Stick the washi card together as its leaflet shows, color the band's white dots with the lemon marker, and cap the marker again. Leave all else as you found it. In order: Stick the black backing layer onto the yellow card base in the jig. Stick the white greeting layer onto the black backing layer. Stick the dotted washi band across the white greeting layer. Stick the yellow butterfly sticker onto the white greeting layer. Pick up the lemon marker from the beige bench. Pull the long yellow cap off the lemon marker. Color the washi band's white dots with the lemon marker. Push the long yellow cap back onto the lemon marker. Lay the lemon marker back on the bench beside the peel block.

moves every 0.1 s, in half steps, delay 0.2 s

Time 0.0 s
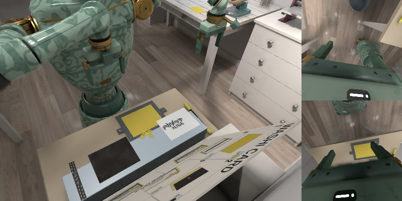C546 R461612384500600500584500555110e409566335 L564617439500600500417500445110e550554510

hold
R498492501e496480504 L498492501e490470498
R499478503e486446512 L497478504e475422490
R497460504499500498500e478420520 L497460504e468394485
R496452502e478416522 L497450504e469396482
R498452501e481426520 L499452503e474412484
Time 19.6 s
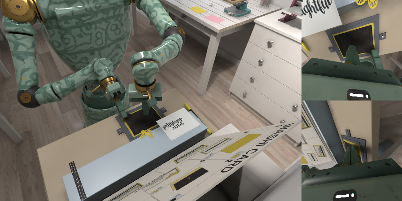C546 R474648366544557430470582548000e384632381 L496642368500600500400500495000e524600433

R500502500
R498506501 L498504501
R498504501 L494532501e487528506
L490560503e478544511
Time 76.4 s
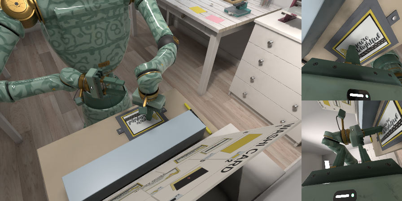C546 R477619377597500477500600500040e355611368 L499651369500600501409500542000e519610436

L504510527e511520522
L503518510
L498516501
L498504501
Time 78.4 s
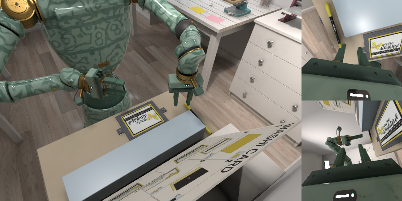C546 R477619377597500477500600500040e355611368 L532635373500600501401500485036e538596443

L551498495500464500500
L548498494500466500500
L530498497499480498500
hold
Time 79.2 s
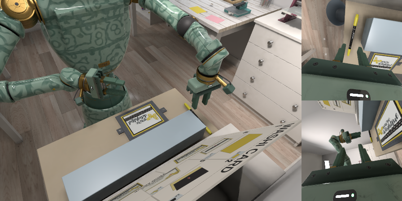C546 R477619377597500477500600500040e355611368 L546635372500600500411500455036e538593442

L501536502
L499568503500498500500
L499572503
L499556503
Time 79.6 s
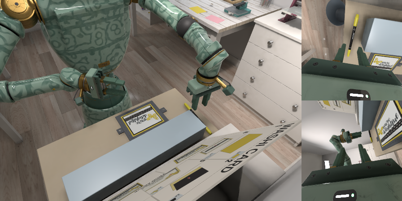C546 R477618377597500477500600500040e355611368 L546640372500600500411500454036e537597443

L499542503
L500534500
L500520500
hold
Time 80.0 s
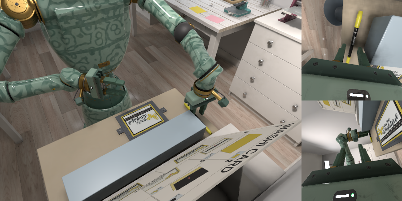C546 R477618377597500477500600500040e355611368 L546652372500600500411500454036e535601443

hold
L500500500500500500464
hold
hold
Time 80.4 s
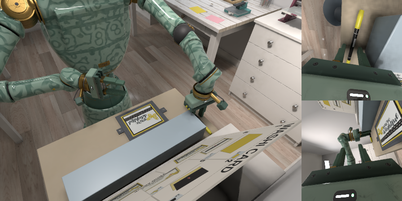C546 R477619377597500477500600500040e355611368 L546654372500600500411500454036e535601443

hold
L501476502
L501434502
L494402501500502500500
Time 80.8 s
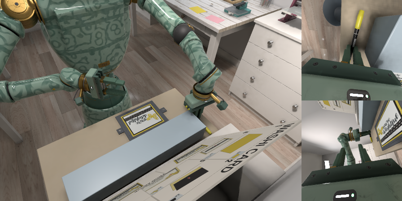C546 R477619377597500477500600500040e355611368 L546654372500600500411500454010e535601443

L480396501500506500500
L460410500500516500500
L436434496501526502500
L417458494503534501500e486488480
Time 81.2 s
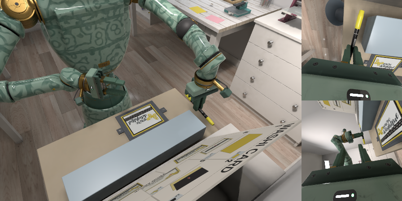C546 R477618377597500477500600500040e355611368 L543634372501600499410500457010e539593443

L408472494503538501500e480496478
L406480495502538499500e478496478
L408480494500538500500e475494477
R512498510 L408480494501536502500e477484476
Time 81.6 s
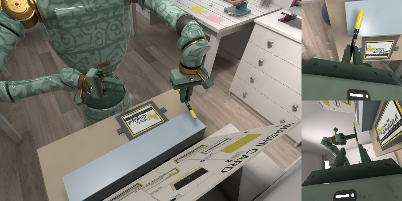C546 R477619377597500477500600500040e355611368 L526626370500600500402500480010e535591438

R537500524 L408482494501536502500e479476475
R554500533 L411482495500538500500e472480471
R561500537 L412482494500538500500
R546498531 L429486497501528502500
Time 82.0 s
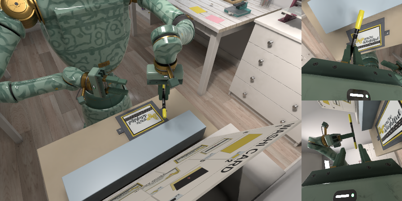C546 R482619380597500477500600500040e363614367 L507622369500600500400500507010e530587433

R521498516 L463490498500514500500
hold
hold
hold
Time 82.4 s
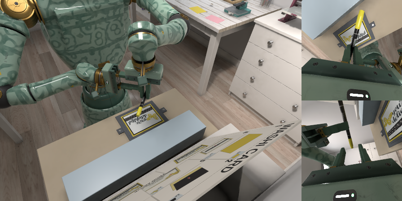C546 R489618385597500476500600500040e370618368 L495620368501600500403501524010e526586429

L501500502
R505498497500500500484
R536496487
R565494477
R561496479
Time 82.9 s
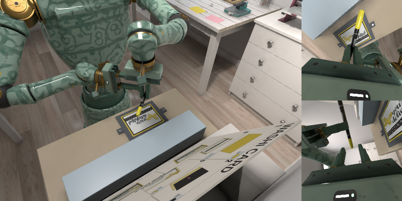C546 R491618384597500477500600500024e373618367 L495620368500600500403500524010e526586430

R540498487
R518498496
hold
hold
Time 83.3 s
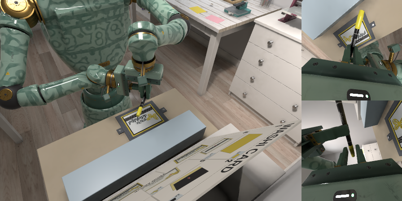C546 R502618380597500477500600500024e381617367 L496620368500600500403500524010e526586430

R500500500500500500476
hold
hold
hold
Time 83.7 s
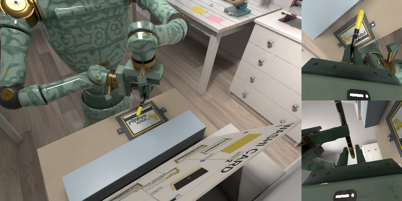C546 R502618380597500477500600500012e381617367 L496620368500600500403500524010e526586430

L499498498
L497498490
R499498503 L494498479
L489498454
L485498443
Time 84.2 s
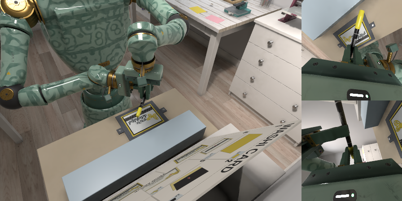C546 R502618380597500477500600500011e381617367 L495620366500600500403500524010e524585428

L489498459
L495498485
hold
hold
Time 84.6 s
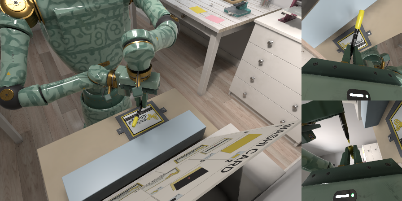C546 R502618380597500477500600500011e381617367 L493620357500600501403500524010e515584423

R458500505e462492496 L497504490485500505500
R418498509 L494510483469500509500
R397498508 L493520495462500510500e530576539
R400496500 L494528510462500510500e531588549
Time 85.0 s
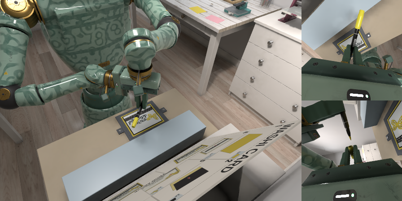C546 R494618381597500476500600500011e373616366 L493621356497599490403500524010e518589426

R403498485 L497534517462500510500
R407498470 L496536520462500510500
R410496458 L495534522465500511500
R413496451e404440523 L495534522465500511500
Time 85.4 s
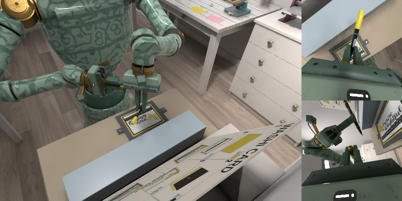C546 R473618378597500477500600500011e351610369 L492628358491592463403500523010e524608438

R414496449e412436526 L497534521462500510500
R414496449e419434531 L497532521464500509500
R414498449 L496520515479502506500
R420498450 L498506505492502502500
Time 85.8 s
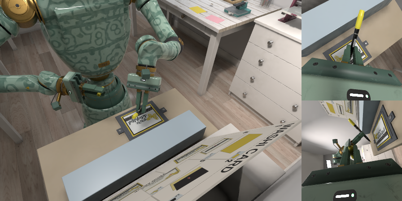C546 R455617367597500477500600500011e332597374 L491635363486579440403500523010e526624455

R449500469
hold
R500498500
hold
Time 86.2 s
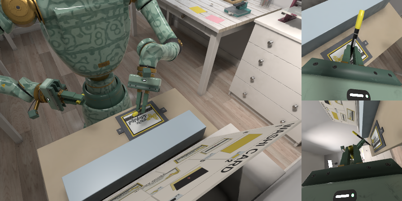C546 R443617361597500477500600500011e324588379 L491636363485577437403500524010e526625457

L492500497
L464506477
R500500500 L434512457
L416516448
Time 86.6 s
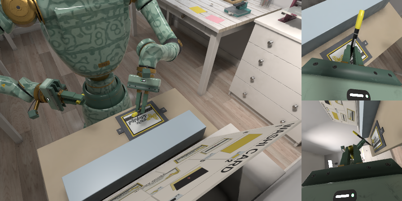C546 R444617361597500477500600500011e324588379 L488637361484577438403500524010e524625455

L420514450
L449514469
L481512489
hold
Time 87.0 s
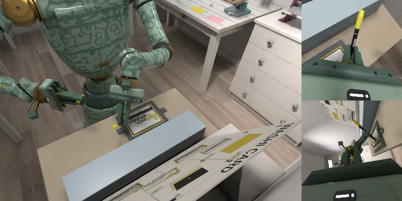C546 R443617360597500477500600500011e324588379 L473641352485577438403500524010e513625445

L501502502
L507502505
L516500510
L522502514
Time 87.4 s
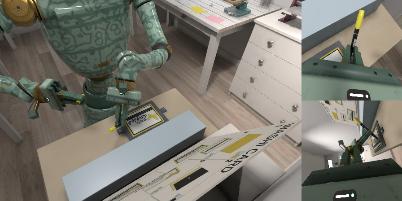C546 R444617360597500477500600500011e324588379 L473641352485577438403500524010e513625446

L522502514
L522502514
L522502514
L524502513
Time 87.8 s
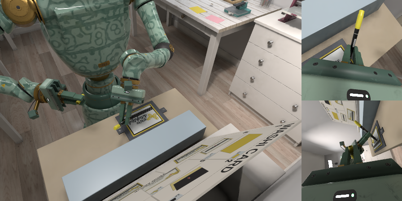C546 R443617360597500477500600500011e324588379 L478641354485577438403500524010e516626449

L522502514
L522502514
L522502514
L524502513
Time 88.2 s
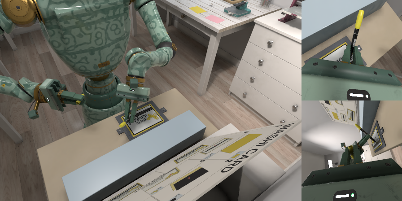C546 R444617360597500477500600500011e324588379 L482641357485577438403500524010e519626452

L522502514
L520502513
L520500513
L521500512
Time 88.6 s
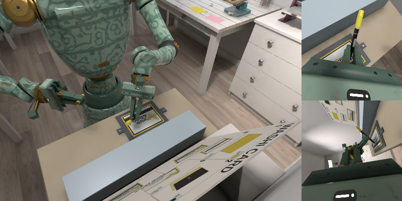C546 R444617360597500477500600500011e324588379 L487642360485577438403500524010e522627455

L521500512
L520500513
L520500513
L521500512
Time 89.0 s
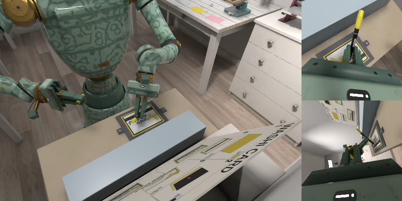C546 R444617360597500477500600500011e324588379 L491642362485577438403500524010e525626458

L521500512
L521502514
L518502513
L516502510
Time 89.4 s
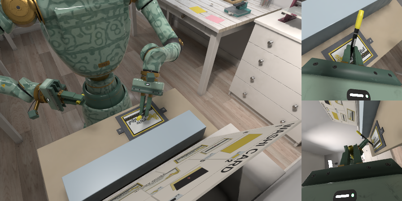C546 R444617360597500477500600500011e324588379 L495642365485577438403500524010e528626461

L512502507
L509502505
L500500500
L472492485
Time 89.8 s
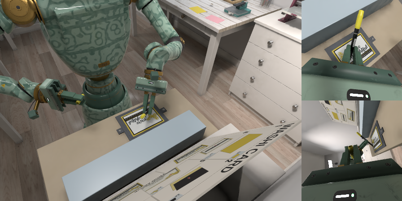C546 R444617360597500477500600500011e324588379 L498642366485577438403500524010e530626463

L442486468
L420488459
L413494456
L413500454
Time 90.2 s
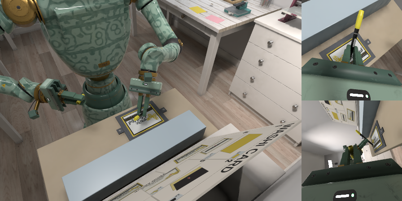C546 R444617360597500477500600500011e324588379 L488640361485577438403500524010e524626455

L418502456
L446506473
L479508493498500501500
hold
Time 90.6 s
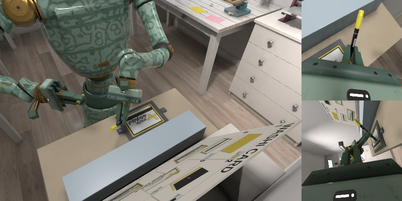C546 R443617360597500477500600500011e324588379 L472641352485577438403500524010e512625445

hold
hold
L500502500
L503502501
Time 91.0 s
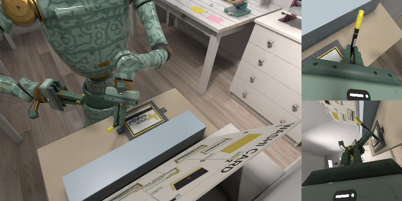C546 R444617360597500477500600500011e324588379 L471642352485577438403500524010e512625446

L509500505
L516500510
L522502514
L523502515
L522502514
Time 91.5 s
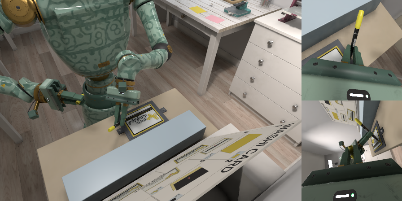C546 R444617360597500477500600500011e324588379 L473642354484576437403500524010e514626448

L522502514
L524502513
L524502513
L524502513
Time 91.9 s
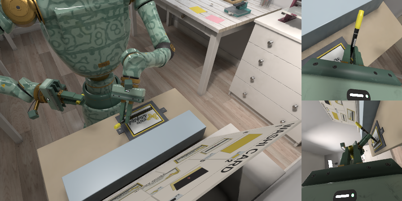C546 R444617360597500477500600500011e324588379 L478642356484576437403500524010e518626451

L522502514
L522502514
L522502514
L522502514
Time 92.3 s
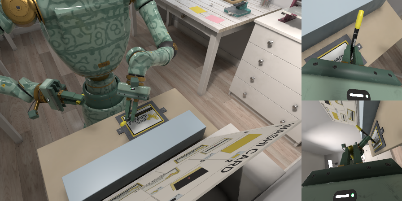C546 R444617360597500477500600500011e324588379 L482642359485576437403500524010e521627454

L521500514
L522502514
L521500512
L521500512
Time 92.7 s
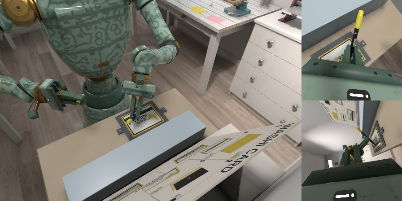C546 R444617360597500477500600500011e324588379 L487642362485577437403500524010e524627457

L520502513
L520502513
L522502514
L522502514
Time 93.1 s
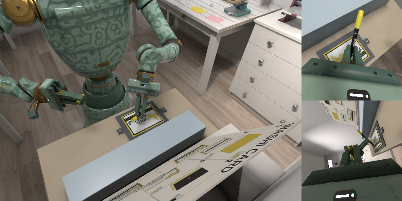C546 R444617360597500477500600500011e324588379 L491642364485576437403500524010e527626460

L522502514
L519502511
L512502507
L506502504
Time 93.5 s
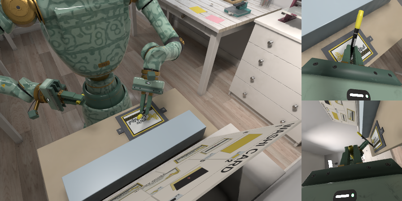C546 R444617360597500477500600500011e324588379 L495642367484576437403499524010e530626464

L503498501
L498478496e496498488
L495458494
L493466495
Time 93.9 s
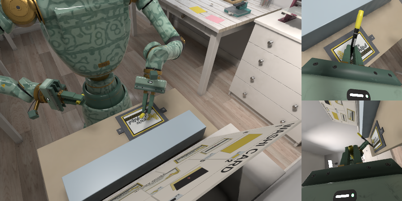C546 R444617360597500477500600500011e324588379 L497642368485577438403500524010e530626464

L497486499
hold
hold
L471506483
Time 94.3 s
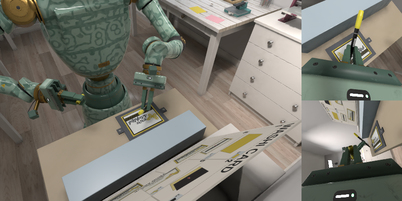C546 R444617360597500477500600500011e324588379 L496636367485576437403500524010e530624461

L446510467
L433512459
L434512461
L434512461
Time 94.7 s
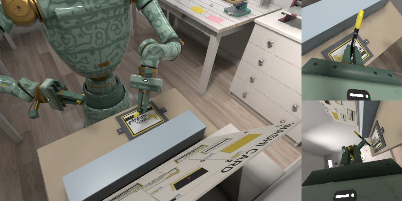C546 R444617360597500476500600500011e324588379 L489638362485577438403500524010e524625455

L438512464
L460512477
L485510492
hold
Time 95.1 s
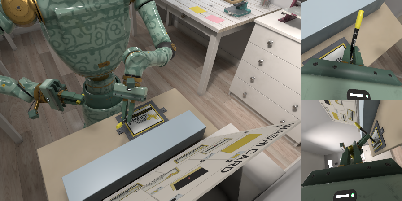C546 R444617360597500476500600500011e324588379 L476641354485577438403500524010e515625447

L502502504
L508502507
L517502512
L523502515
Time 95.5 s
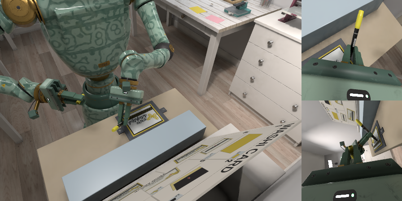C546 R444617360597500477500600500011e324588379 L475642354485576437403500524010e515626448

L525502514
L524502513
L524502513
L525502514
